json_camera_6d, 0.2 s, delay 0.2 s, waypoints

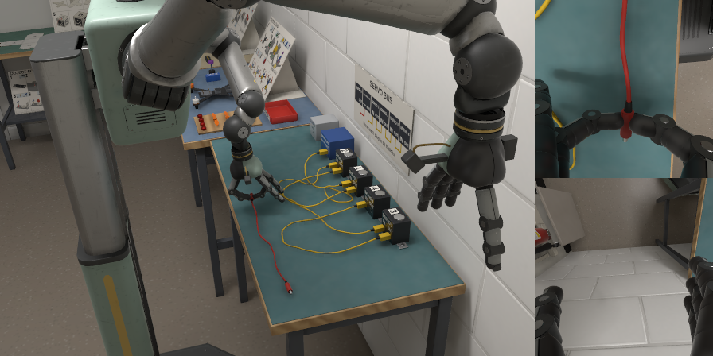R 276 68 761, 6 86 50, -23 -48 85, 126, tips 0 -75 145, 23 74 147, 0 74 147, -23 74 147. L -42 63 1597, 18 85 50, -98 17 5, 4, tips 0 14 127, 23 -84 143, 0 -7 130, -23 -85 142. Base. Camera 888, -6 -86 -50
{"right": {"position": [0.276, 0.068, 0.761], "rotation": [-0.972, 0.164, -0.171, -0.230, -0.477, 0.848], "gripper": 0.126, "thumb": [0.000, -0.075, 0.145], "index": [0.023, 0.074, 0.147], "middle": [0.000, 0.074, 0.147], "ring": [-0.023, 0.074, 0.147]}, "left": {"position": [-0.042, 0.063, 1.597], "rotation": [0.043, 0.502, -0.864, -0.983, 0.175, 0.053], "gripper": 0.004, "thumb": [0.000, 0.014, 0.127], "index": [0.023, -0.084, 0.143], "middle": [0.000, -0.007, 0.130], "ring": [-0.023, -0.085, 0.142]}, "base": [0.000, 0.000, 0.000]}

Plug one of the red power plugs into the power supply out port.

{"right": {"position": [0.276, 0.068, 0.761], "rotation": [-0.971, 0.165, -0.170, -0.230, -0.475, 0.849], "gripper": 0.126, "thumb": [0.000, -0.075, 0.145], "index": [0.023, 0.074, 0.147], "middle": [0.000, 0.074, 0.147], "ring": [-0.023, 0.074, 0.147]}, "left": {"position": [-0.046, 0.047, 1.599], "rotation": [-0.204, 0.528, -0.824, -0.930, 0.160, 0.332], "gripper": 0.000, "thumb": [0.000, -0.003, 0.116], "index": [0.023, -0.089, 0.139], "middle": [0.000, 0.021, 0.106], "ring": [-0.023, -0.082, 0.144]}, "base": [0.000, 0.000, 0.000]}
